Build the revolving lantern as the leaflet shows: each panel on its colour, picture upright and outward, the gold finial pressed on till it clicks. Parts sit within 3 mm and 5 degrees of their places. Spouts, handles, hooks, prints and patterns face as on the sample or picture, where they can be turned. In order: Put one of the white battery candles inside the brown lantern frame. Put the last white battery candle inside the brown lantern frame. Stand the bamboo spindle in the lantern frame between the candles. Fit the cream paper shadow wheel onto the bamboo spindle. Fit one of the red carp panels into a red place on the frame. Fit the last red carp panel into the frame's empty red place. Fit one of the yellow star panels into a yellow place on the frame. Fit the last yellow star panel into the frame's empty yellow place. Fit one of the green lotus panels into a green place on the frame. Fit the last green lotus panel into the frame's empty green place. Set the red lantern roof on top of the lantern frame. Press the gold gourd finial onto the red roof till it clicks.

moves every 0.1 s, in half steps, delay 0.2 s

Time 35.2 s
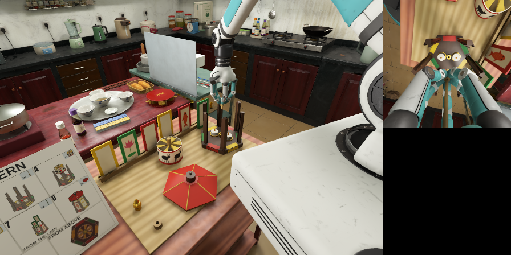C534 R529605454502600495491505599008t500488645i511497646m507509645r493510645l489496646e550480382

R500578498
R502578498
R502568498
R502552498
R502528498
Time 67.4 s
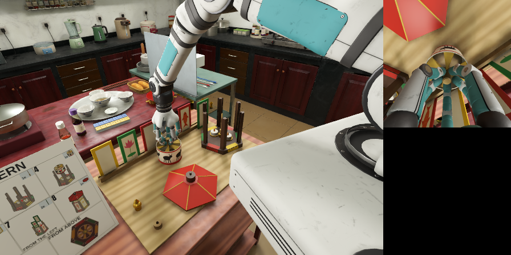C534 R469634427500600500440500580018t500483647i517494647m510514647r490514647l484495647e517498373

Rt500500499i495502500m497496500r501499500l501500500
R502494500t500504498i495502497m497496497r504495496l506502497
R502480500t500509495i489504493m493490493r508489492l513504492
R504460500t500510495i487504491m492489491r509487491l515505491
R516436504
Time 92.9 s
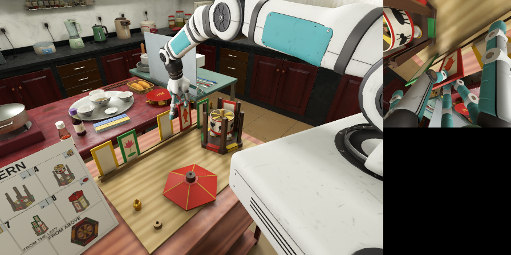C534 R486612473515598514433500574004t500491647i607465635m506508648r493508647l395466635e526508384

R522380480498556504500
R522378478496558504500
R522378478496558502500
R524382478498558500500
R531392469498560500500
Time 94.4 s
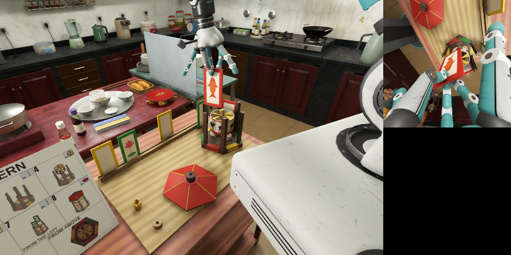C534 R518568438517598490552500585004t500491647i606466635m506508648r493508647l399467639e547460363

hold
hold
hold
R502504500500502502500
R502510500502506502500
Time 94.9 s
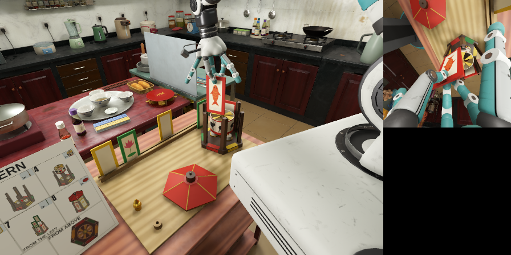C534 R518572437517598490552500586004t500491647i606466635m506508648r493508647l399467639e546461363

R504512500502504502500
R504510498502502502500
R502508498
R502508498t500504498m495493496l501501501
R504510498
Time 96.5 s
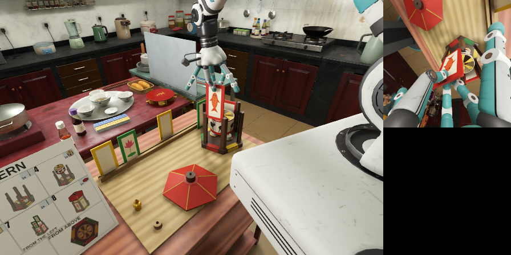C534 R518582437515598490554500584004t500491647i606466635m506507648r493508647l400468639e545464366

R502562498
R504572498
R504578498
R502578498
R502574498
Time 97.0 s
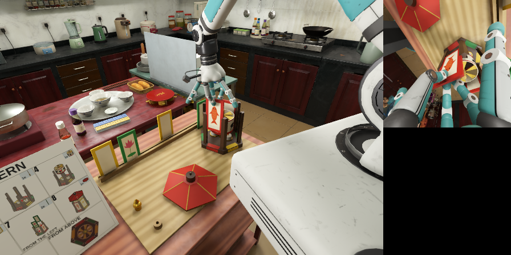C534 R518599438516598490554500584004t500491647i606466635m506507649r493508647l400468639e542472373

R502560498
R502544498
R502526498
R502516498
R502508498
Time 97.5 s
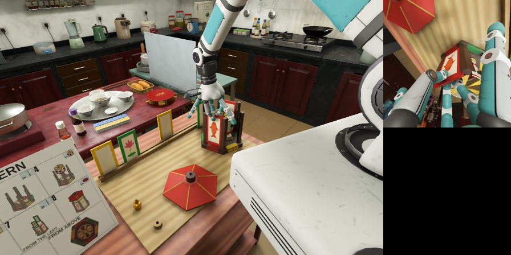C534 R518614438515598490554500584004t500491647i606466635m506507649r493508647l400468639e540480378

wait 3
Rt500502499m497496498r502498499
R502500498t500499500m500499500r500499500
Rm500501500r500501500
R502498498t500499500r500501500
R502496498t500499500m501501499r499501499
Rt500498500m501501499r499501499
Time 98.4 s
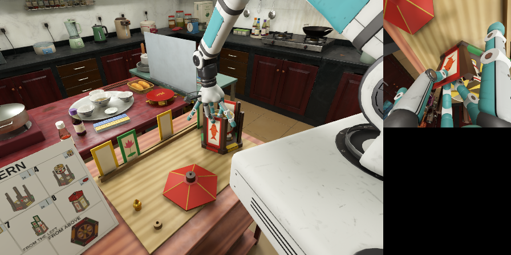C534 R518615438515598491554500584008t500489648i606466635m507509649r492510648l400468639e539481378

R502496498t500495500m503504499r497503500l499500499
Rt500493500i503499497m506508498r496506500l493498495
Rt500493499i505498495m505507498r496506500l490496493
Rm503504499l490496492
Ri505498496r500501500l493497494
R502488500i503499497m499500500
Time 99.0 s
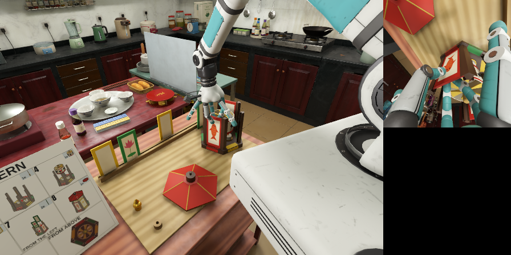C534 R518615437515598490554500584023t500481647i609465632m512516646r488516647l392465633e539481378

R502468500l497499498
R500450500500498500500
R494440502500494502500m500499500
R472452511498478504500
R438480523496456508500l498500498
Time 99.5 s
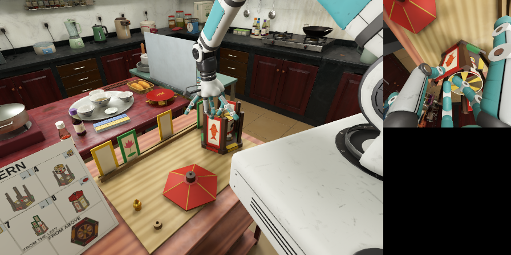C534 R517606438515598491552500585023t500481647i612464629m511516646r489515647l388464630e541476375

R413502532496442512500
R403508536498436514500l498499498
R405508534498434512500
R405506534500432512500
R405506536500432512500l499500499
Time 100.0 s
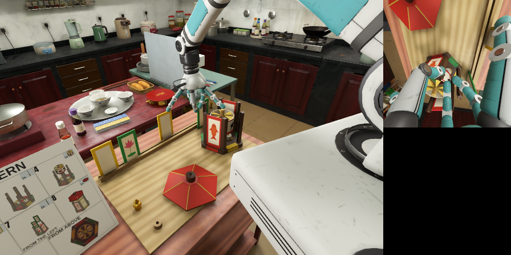C534 R495605446510599494503505600022t500481647i612464629m511515646r489515647l388464630e532485377

R405506536500432512500
R409508534502436512500
R415506532504440510500
R433510525504450508500l498499498
R460518515502470506500
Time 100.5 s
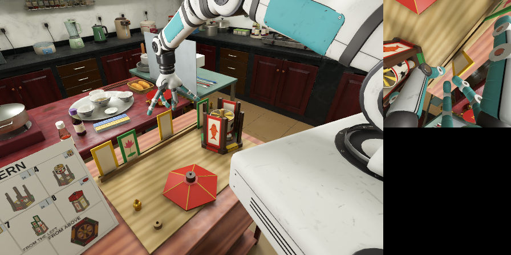C534 R469607456502600499444502583022t500481647i612464629m511515646r489515647l389464631e522505380

R484518506502488504500
R498508502502496502500l499500499
R502500498
hold
hold
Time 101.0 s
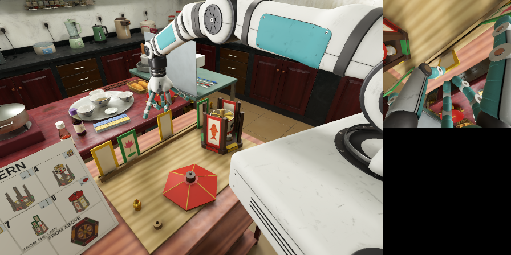C534 R463611458500600500433500574022t500481647i612464629m511515646r489515647l388464630e520514381

R504508498l498499498
R504520500
R506530500l498499498
R506530500500498500500l500500499
R504526500
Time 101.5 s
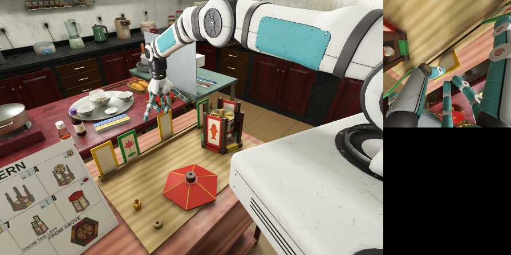C534 R463615459500600500433500574022t500481647i612464629m511515646r489515647l387463629e520517381

R504520500
R504512498
Rl499500500
Rl500500501
Rl500500501
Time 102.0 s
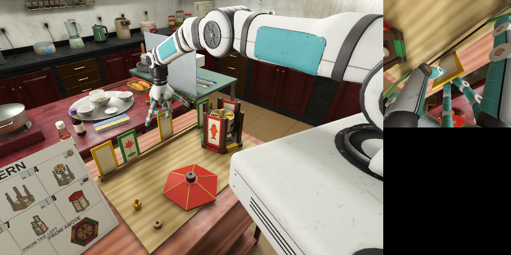C534 R463620459500600500432500573022t500481647i612464629m511515646r489515647l387463629e520522381

Rt500502500m499499500r501498500
Rt500505500m497496500r503496500
R504498498r503495500
R504500498t500505500m497496500r504495500
Rt500505500m497496500r504495499
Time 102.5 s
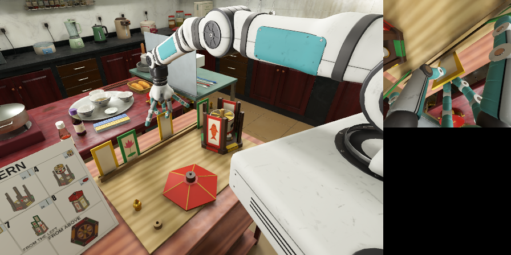C534 R463620459500600500432500573016t500484647i612464629m510513647r491513647l388464630e520522381

R502500498t500505500m497496500r504495499
R502500498t500505500m497496500r504495500
Rt500505500m496496500r504495501
Rt500500499m495495501r501500499
Rt500502498r503496497
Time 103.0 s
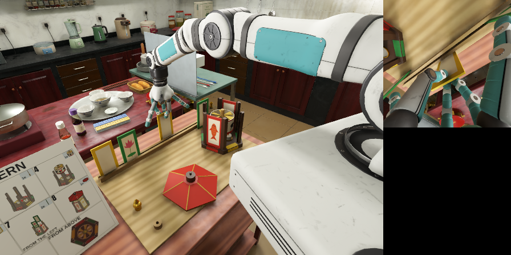C534 R463621459500600500432500573005t500490647i612464629m507509648r494508649l388464630e520522381

Rt500505497i498501502m496496496r505494496l501500501
R504494498i496501503r505494496l503501503
R504480498i495501504l504501504
R504460498i495501504l504501504
R510440498
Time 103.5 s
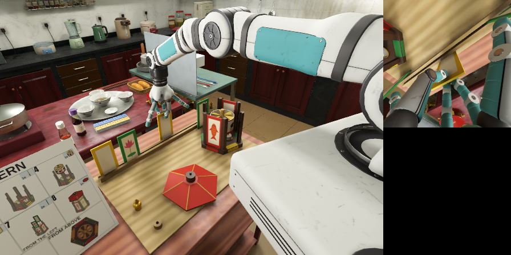C534 R463620459500600500432500573004t500490647i609464632m507508648r494507648l391464632e520521381

R518424502500502500500i497501503r504495497l502501502
R538412507500506500500i496502503
R558404511500510500500
R568398515500510500500i495502504
R568398515498510500500
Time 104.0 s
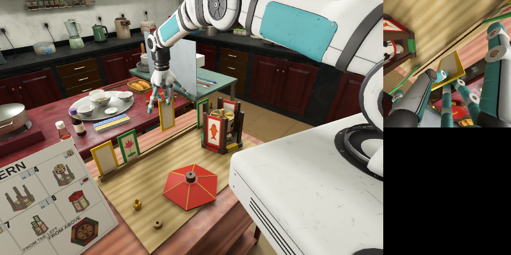C534 R470599461500600500435500576004t500490647i604466636m507508648r494507648l394466635e524502380

R570398515498510500500
R572402514500510500500
R582414516500510498500
R596430520500512498500
R609454524498512500500
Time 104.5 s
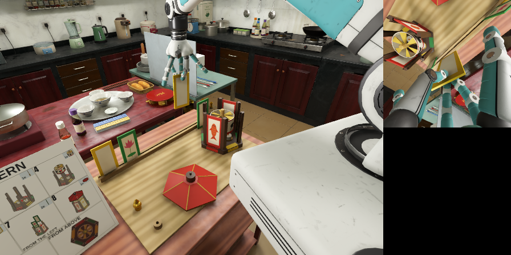C534 R489574465500600500443500582004t500490647i601467639m507508648r494507648l394466636e536483378

R613476526498510500500
R605496524500510500500
R586504518502508500500
R554516509500504498500
R524522504500502498500
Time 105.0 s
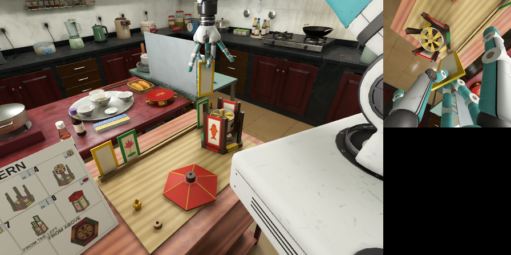C534 R516568472499600500451500587004t500490647i601467639m507508648r494507648l394466636e548476379

R506518500
hold
hold
hold
R502506498502496498500
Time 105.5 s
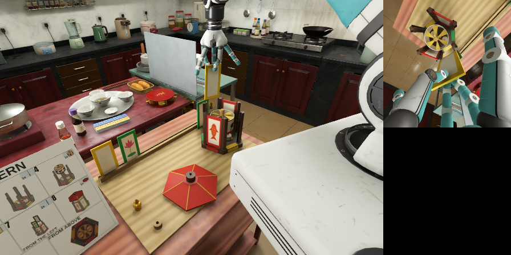C534 R519572472500600500451500587004t500490647i600467639m507508648r494507648l394466636e549477380

R502512500502494496500
R502514500
R502510500502498498500
R502508498
R502508498
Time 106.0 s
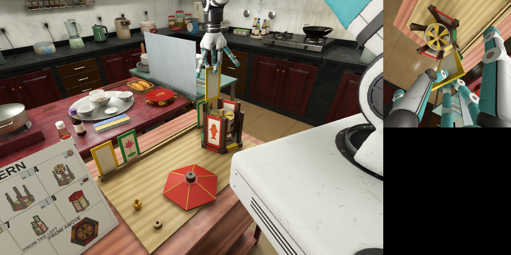C534 R519575473502600501449500586004t500490647i600467639m507508648r494507648l394466636e548478380

R502510498
R502508498
R502504498
hold
hold
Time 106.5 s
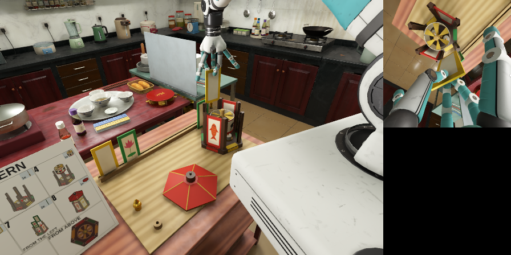C534 R519577473503600501449500586004t500490647i600467639m507508648r494507648l394466636e548479381

hold
R502510498
R502524498
R502532498
R504534498
R504548498
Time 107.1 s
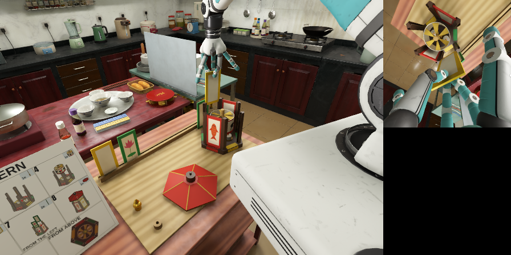C534 R519581472503600501449500586004t500490647i600467639m507508648r494507648l394466636e548481382

R502562498
R502574498
R502578498
R502578498
R502574498
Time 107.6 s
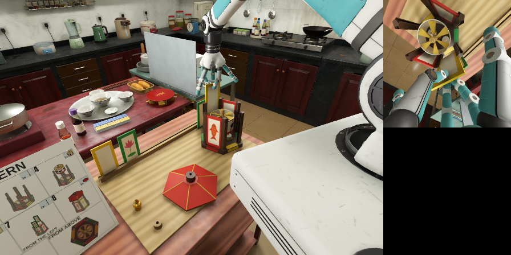C534 R519597472503600501449500586004t500490647i600467639m507508648r494507648l394466636e546489386

R502560498
R502542498
R502526498
R504518498
R504508498
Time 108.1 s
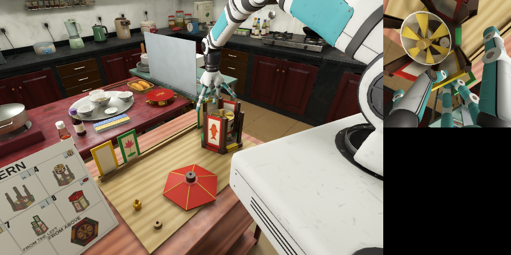C534 R519614473503600501449500586004t500490647i600467639m507508648r494507648l394466636e545498389

hold
R502498498
hold
Rt500503499i499500500m497497498r504496497
R502500498t500501499m499499499r501499499
Rt500499500i501500500m500501500r500501500
Ri501500500
R502498498t500499500m501501500r499501500
R502496498t500499500
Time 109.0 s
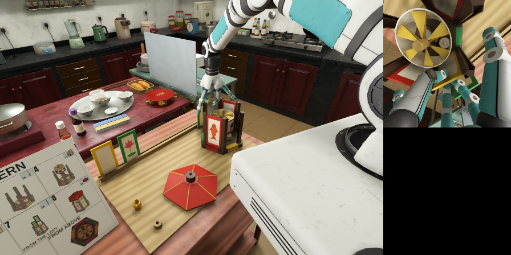C534 R519616473503600501449500586006t500490647i601467639m508509648r493508648l394466636e545499389

Rt500497500m502502500r498502500
Rt500494500i504499497m503504499r496506499l498499498
Rt500492500i508497494m504506499r495507499l495498496
Rt500494500i509497492m502505499r496506499l494498495
Ri508497493l495498495
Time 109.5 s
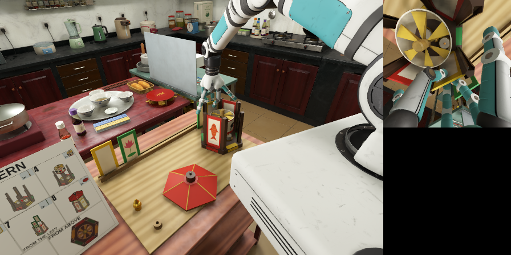C534 R519616472503600501449500586014t500485647i602467638m510512647r491511648l394466635e545498389

Rm500501500r500501500l497499497
R502486498i506498494
R502468498
R496450494500494500500
R484442486498484500500i504499496
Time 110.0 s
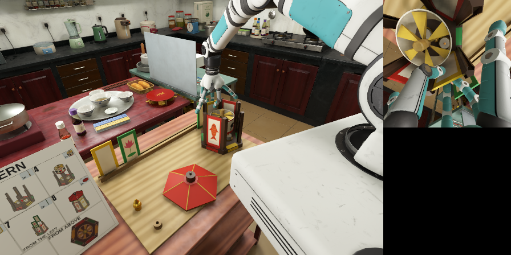C534 R519614472503600501449500586023t500481647i609465633m511515647r489516647l388464630e545496389

R465450475498468500500
R445476461498450500500
R431496453498438500500
R427502450498434500500
R427500450498432500500
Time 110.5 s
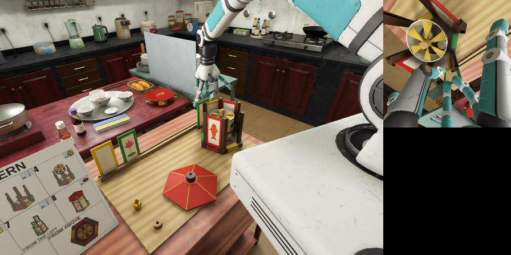C534 R510604466502600501426501567023t500481647i609465633m511515647r489516647l388464630e540489383

R429500449498434500500
R429500451498434502500
R429502449498434502500
R429502449498434500500
R429500449500434500500
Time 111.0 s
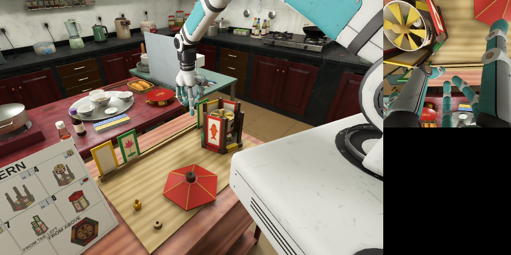C534 R489605453502600501401502511023t500481647i609465633m511515647r489516647l388464630e531487377

R429500451500434500500
R429500451498434502500
R429502449498434502500
R429502449498434500500
R429500449498434500500
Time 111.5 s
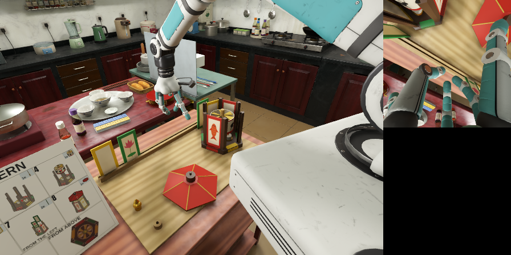C534 R469605440501600501413501450023t500481647i609465633m511515647r489516647l388464630e521488371

R429500451500434502500
R429500451500434502500
R429500449500434500500
R429500449498434500500
R429502451498434502500
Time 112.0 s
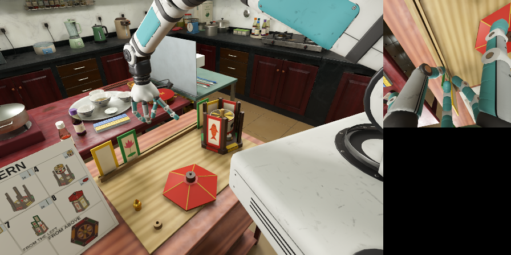C534 R449606426501600501459501409023t500481647i609465633m511515647r489516647l388464630e512492365

R429502451500434502500
R429500449500434502500
R429500449500434502500
R429500451498434502500
R431500451498436500500
